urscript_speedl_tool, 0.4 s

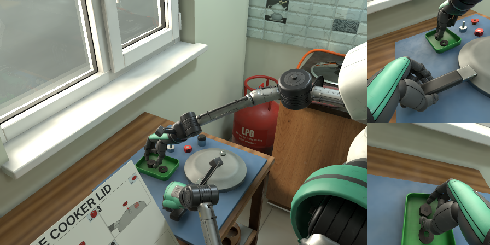R -130 782 920, -31 93 -21, -63 -4 77, 19, tips 15 24 124, 15 70 125, 6 45 64, -10 42 57, -22 41 52. L -15 774 725, 19 91 36, 84 4 -55, 26, tips 15 -25 124, 21 -66 126, 4 -66 125, -12 -65 122, -28 -64 109. Base. Camera 819, -1 56 83, 100 3 0

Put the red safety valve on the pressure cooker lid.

speedl(in_tool([0.019, 0.002, -0.048, 0.00, 0.00, 0.00]), a=5) # right
rq_move(175) # right
set_thumb([0.000, -0.016, 0.000]) # right
set_index([0.000, 0.018, 0.000]) # right
set_middle([0.000, 0.000, 0.007]) # right
set_ring([0.000, 0.002, 0.011]) # right
set_little([-0.001, 0.000, 0.010]) # right
speedl(in_tool([0.000, 0.000, 0.000, 0.00, 0.00, 0.00]), a=5) # left
rq_move(226) # left
set_thumb([0.000, 0.000, 0.000]) # left
set_index([0.000, 0.000, 0.000]) # left
set_middle([0.000, 0.000, 0.000]) # left
set_ring([0.000, 0.000, 0.000]) # left
set_little([0.000, 0.000, 0.000]) # left
set_base([0.000, 0.000, 0.000])
